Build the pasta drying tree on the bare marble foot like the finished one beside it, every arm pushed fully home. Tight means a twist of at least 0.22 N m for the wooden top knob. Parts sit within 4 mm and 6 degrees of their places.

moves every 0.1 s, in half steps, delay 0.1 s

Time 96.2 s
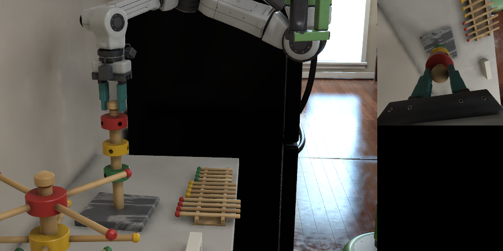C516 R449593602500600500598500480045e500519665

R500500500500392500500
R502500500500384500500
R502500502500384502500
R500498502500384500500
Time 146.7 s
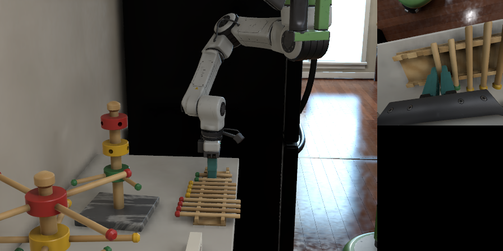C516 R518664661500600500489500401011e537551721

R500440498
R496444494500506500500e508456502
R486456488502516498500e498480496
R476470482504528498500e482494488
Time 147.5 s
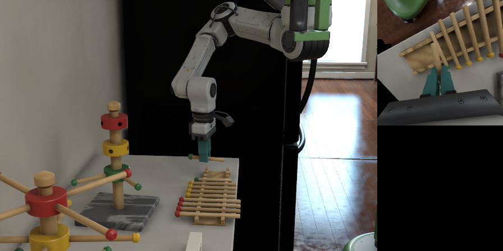C516 R511649655504600503459504409011e532544717

R466492471508582490500
R470488472508584488500
R470486470506586486500
R469488468506586484500
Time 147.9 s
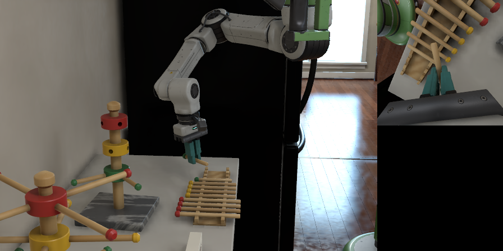C516 R502647648516599503413515454011e523550711

R465488465504584482500
R463488461502584480500
R459488457500584478500
R457486455496582476500
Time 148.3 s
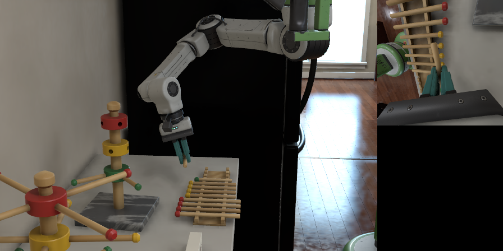C516 R495645640529595492405529514011e519555707

R451482449492578476500
R443478445488576474500
R437476441484566476500
R439480439484554480500
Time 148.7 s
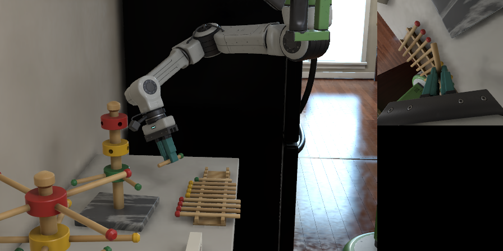C516 R483641629535588467434548558011e517562704

R447490443488538486500
R459500451492524492500
R475504464494512498500
R488504480
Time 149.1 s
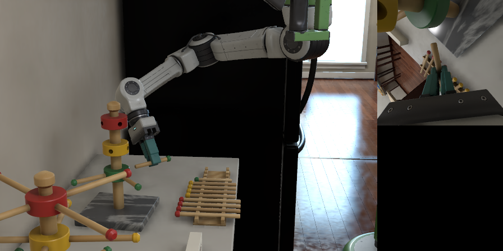C516 R473639618533581452455558568011e513568699

R496504492
R500502498500500500500
hold
hold
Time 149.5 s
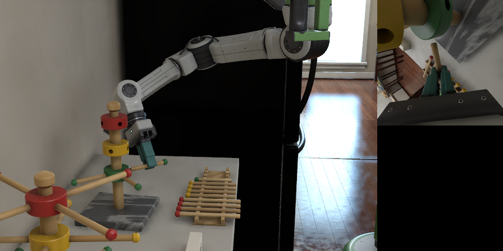C516 R472640616532581451456559568011e513569698

hold
R498498498
R496498496
R492498494
R488498494
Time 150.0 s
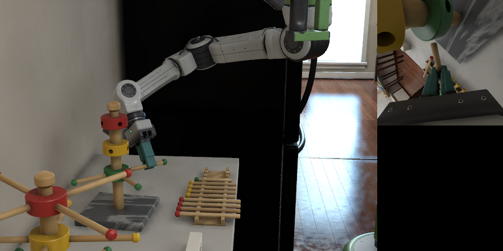C516 R472640615532581451456559568011e512569697

R486500492500502502500
R486500492500504502500
R486498492
R486498492
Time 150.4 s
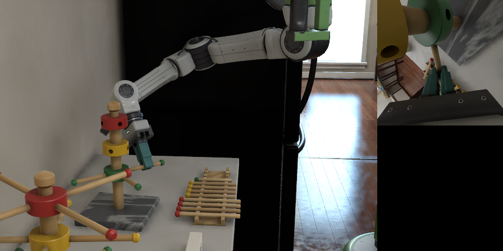C516 R470640614532581451456559568011e511569696

R488498494
hold
hold
R488498494
R484498492
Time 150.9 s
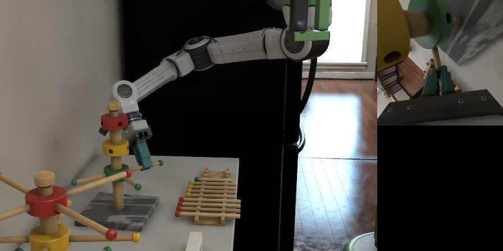C516 R469640614532581451456559568011e510569695

R478498488
R476498486
R478498486
R482498490
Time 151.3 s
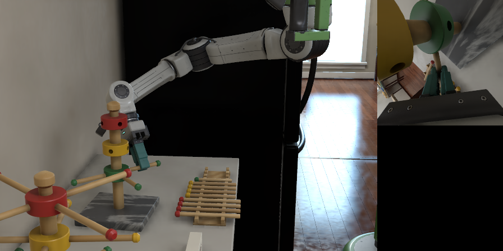C516 R466640612532581451456559568011e508569692

R486498492
R490498496
R496498498500502502500
R504498502500500500500
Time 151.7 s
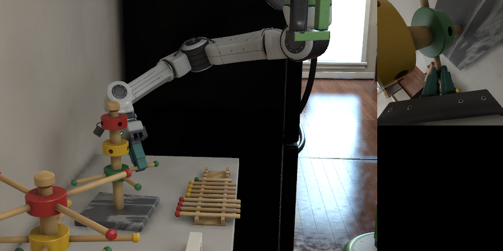C516 R466640612532581451456559568011e508569691

hold
R504500502
hold
hold
hold
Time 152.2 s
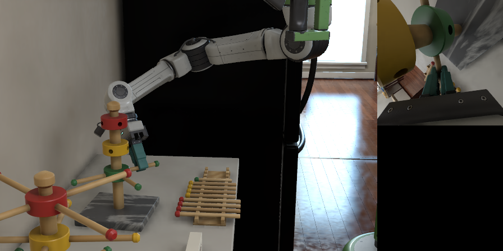C516 R466640612532581451456559568011e508569692

hold
hold
R502498502
hold
R502500502
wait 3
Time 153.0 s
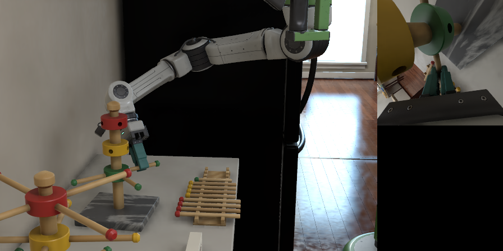C516 R467640612532581451456559568011e508569692

R504498502
R508498504
R514500508
R516500512
R518498514
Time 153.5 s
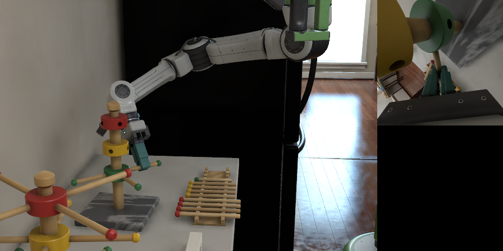C516 R468640613532581451456559568011e509569694

R518498512
R516500510
R510500506
R504500504
